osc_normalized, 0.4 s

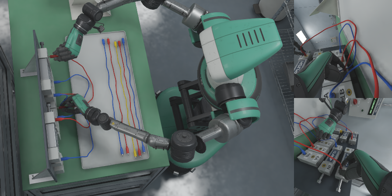R 762 -128 259, 85 1 -53, -1 100 0, 0, tips 15 37 124, 16 58 126, 7 45 64, -10 43 57, -22 42 52. L 765 15 56, 85 -9 -52, 3 99 -12, 0, tips 15 -37 124, 16 -58 125, 7 -45 64, -10 -43 57, -22 -42 52. Base. Camera 720 570 1592, -19 -33 -93, -97 20 13

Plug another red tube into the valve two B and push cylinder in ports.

[0.014, -0.003, -0.003, 0.001, -0.013, 0.003, 1.00, 0.000, 0.019, -0.013, 0.007, -0.016, -0.007, 0.000, 0.000, 0.000, -0.006, -0.001, -0.005, 0.000, 0.000, 0.000, 0.013, 0.002, -0.002, 0.000, 0.001, -0.030, 1.00, 0.006, -0.016, -0.007, 0.002, 0.022, -0.007, 0.000, 0.000, 0.000, 0.000, 0.000, 0.000, 0.000, 0.000, 0.000, 0.000, 0.000, 0.000]
